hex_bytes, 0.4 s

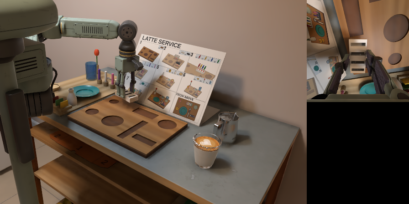R -85 464 1068, -1 100 0, -73 -1 -68, 44. Base. Camera 546, 2 43 90, 100 -6 0

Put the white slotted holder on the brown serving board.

C3878D8DC8067F65E3AF3800800800
